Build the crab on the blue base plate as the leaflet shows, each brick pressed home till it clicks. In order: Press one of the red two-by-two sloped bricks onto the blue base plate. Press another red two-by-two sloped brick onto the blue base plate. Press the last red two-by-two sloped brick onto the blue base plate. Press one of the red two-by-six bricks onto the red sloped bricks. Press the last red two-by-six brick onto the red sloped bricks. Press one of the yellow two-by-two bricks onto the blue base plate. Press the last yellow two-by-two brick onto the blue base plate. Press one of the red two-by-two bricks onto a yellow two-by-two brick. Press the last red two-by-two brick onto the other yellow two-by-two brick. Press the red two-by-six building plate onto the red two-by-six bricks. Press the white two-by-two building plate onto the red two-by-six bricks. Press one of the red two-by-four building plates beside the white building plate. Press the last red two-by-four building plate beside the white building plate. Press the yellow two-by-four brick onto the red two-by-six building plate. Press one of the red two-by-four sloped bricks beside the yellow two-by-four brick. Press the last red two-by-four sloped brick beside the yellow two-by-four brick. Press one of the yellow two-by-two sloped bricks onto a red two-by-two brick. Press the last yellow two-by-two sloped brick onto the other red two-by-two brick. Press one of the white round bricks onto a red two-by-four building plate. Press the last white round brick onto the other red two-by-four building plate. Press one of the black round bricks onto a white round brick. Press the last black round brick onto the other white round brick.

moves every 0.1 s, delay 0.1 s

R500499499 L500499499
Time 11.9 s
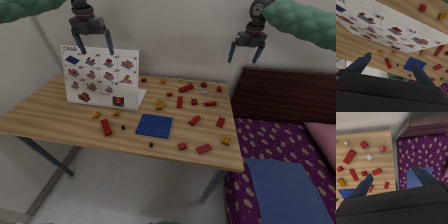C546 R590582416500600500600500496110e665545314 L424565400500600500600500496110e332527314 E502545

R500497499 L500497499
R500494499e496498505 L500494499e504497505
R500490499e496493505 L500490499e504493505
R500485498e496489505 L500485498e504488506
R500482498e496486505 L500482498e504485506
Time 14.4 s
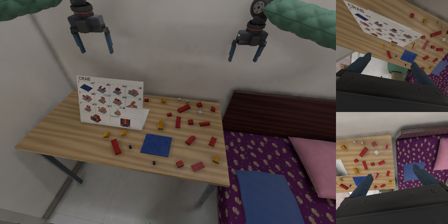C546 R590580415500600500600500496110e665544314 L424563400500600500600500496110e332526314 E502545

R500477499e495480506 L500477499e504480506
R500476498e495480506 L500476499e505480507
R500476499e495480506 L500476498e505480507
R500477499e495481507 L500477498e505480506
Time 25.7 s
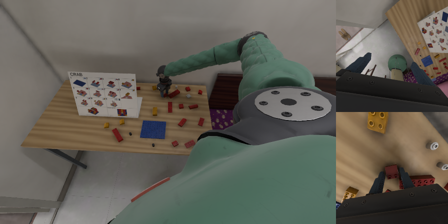C555 R493705435500600499568500573041e593582393 L330562311500600500578500563110e318524185 E461554

R500500499
hold
R500498499
hold
hold
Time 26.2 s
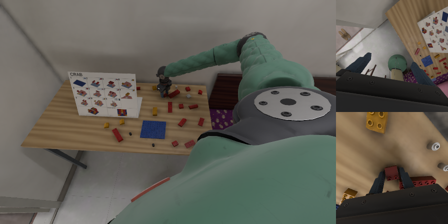C555 R493706435500600500568500573041e592583393 L330562311500600500578500563110e318524185 E461554

R500497499
hold
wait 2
R500498499500501500460
hold
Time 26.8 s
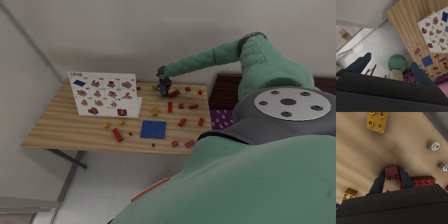C555 R493706435500600500568500573041e593583393 L330562311500600500578500563110e318524185 E461554

R500498499500500500500
hold
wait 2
R500495496500499500500e492500503
R498489491500498500500e495496503
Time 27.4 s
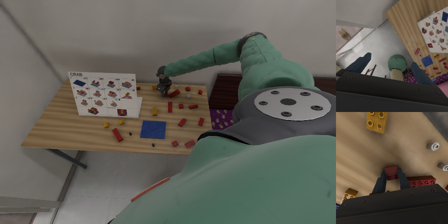C555 R493706435500600500568500573030e593583393 L330562311500600500578500563110e318524185 E461554

R493484481500495500500
R488484467500492500500
R483485456500489500500
R481489452500488500500
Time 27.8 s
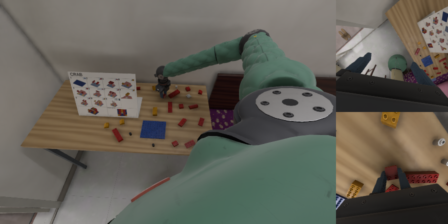C555 R490701428500600500563500578030e594580393 L330562311500600500578500563110e318524185 E461554

R482492452500487500500e487503504
R481494451500487500500e485503505
R481495452500487500500
R482497451499487500500
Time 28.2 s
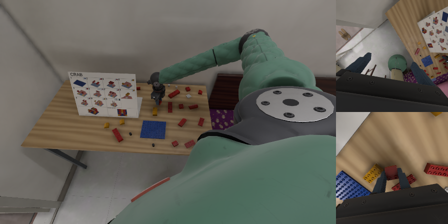C555 R482698408500600501548500588030e592580394 L330562311500600500578500563110e317524186 E461554

R482498451499487500500
R482499452500487500500e477509505
R482499452500488500500e474508506
R481500452500488500500
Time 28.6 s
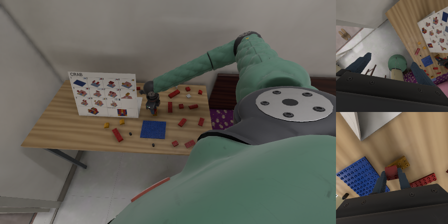C555 R475697388500600500530500595030e587583395 L330562311500600500578500563110e318524186 E461554

R482502453500488500500
R483503456500488500500
R487504463500490500500
R492504475500493500500
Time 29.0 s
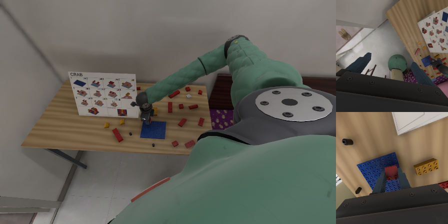C555 R467698369500600500513500599030e577588397 L330562311500600500578500563110e318524186 E461554

R496503486
hold
hold
hold
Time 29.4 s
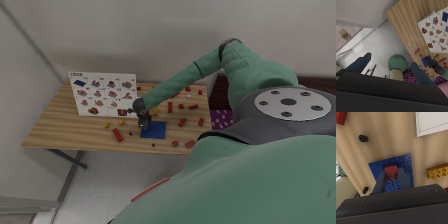C555 R465700362500600500507500600030e573591397 L330562311500600500578500563110e318524186 E461554

hold
hold
R501499500500499500500
hold
R501499499500500500500
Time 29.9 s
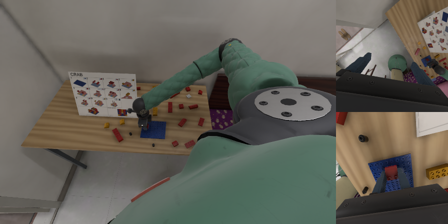C555 R465700362500600500506500600030e573591397 L330562311500600500578500563110e318524186 E461554

R501499499
hold
R501500500
R501506498
R501511496
R501508497
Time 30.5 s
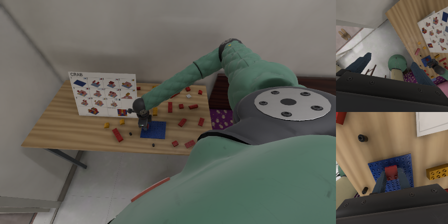C555 R465701362500600500506500600030e573592397 L330562311500600500578500563110e318524186 E461554

R501502500
R501500501
R500500500e493499502
hold
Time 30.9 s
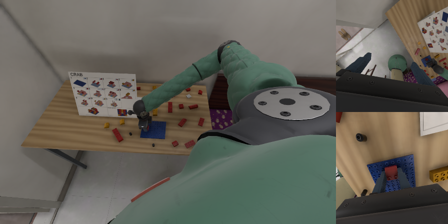C555 R465704361500600500506500600030e572593397 L330562311500600500578500563110e318524186 E461554

R500500498
R501501499
R502503499
R502506500
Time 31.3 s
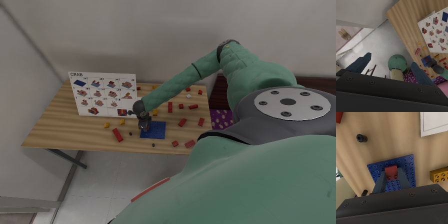C555 R464704361500600500506500600030e571592397 L330562311500600500578500563110e318524186 E461554

R502508500
R502507500
hold
R502503500
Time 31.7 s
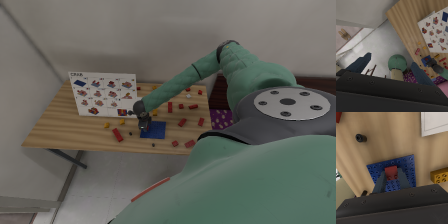C555 R464705362500600500506500600030e571593397 L330562311500600500578500563110e318524186 E461554

R502500500
hold
hold
R502499499
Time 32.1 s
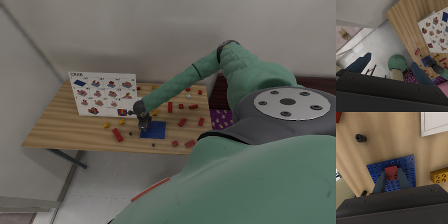C555 R464704361500600500506500600030e572593397 L330562311500600500578500563110e318524186 E461554

hold
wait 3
R502500499
hold
hold
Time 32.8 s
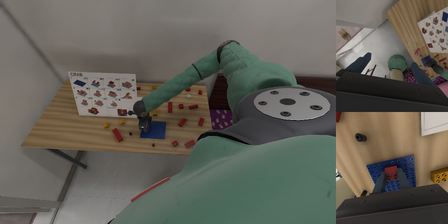C555 R464704361500600500506500600030e572593397 L330562311500600500578500563110e318524186 E461554

hold
R501500499500500500510
hold
hold
hold
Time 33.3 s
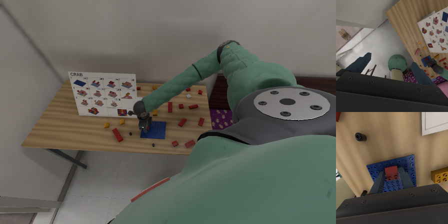C555 R465705361500600500506500600040e572593397 L330562311500600500578500563110e318524186 E461554

R501493500
R501484500
R504472498500502500500
R509461495500506500500e511483503
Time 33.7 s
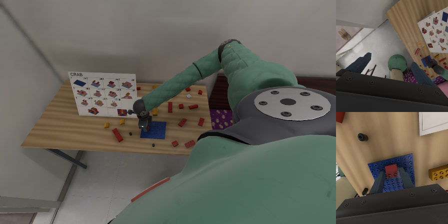C555 R465701361500600500507500600040e573592397 L330562311500600500578500563110e318524186 E461554

R521464488500513500500
R537482479500522500500
R548499473500529500500
R553506471500531500500e541505484
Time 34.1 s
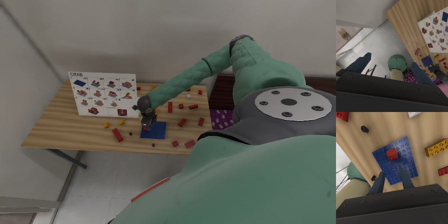C555 R476690355500600500530500595040e583587396 L331562311500600500578500563110e318524186 E461554

R551508472500531500500e539503484
R550510472500530500500e537503483
R549511472499530500500e537503481
R547511473499528500500e535501481
